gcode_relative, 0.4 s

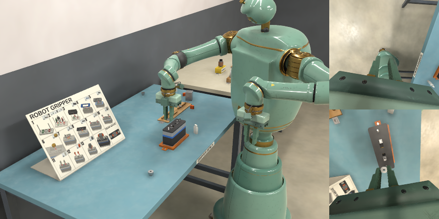R 521 -59 146, 0 -2 -100, -56 83 -1, 17. L 364 341 186, 1 0 -100, 41 -91 0, 23. Base. Camera 1147 1261 845, -38 -83 -41, -91 42 -2

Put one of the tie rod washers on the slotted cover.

T1 G91 G1 X5.5 Y10.7 Z-3.5 A-0.1 B-0.1 C0.0 S8.8
